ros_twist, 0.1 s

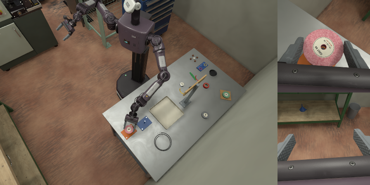R 400 -537 1263, 74 -45 -50, -43 -89 15, 110. L 755 338 912, 73 14 -67, 19 -98 0, 74. Base. Camera 1099 527 2352, -43 -17 -89, -47 88 5

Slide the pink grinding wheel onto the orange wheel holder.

right_twist: {linear: {x: 0.000, y: 0.000, z: 0.000}, angular: {x: 0.00, y: 0.00, z: 0.00}}
right_gripper: {position: 0.110}
left_twist: {linear: {x: 0.002, y: 0.002, z: -0.013}, angular: {x: 0.00, y: 0.00, z: 0.00}}
left_gripper: {position: 0.060}
cmd_vel: {linear: {x: 0.000, y: 0.000}, angular: {z: 0.00}}
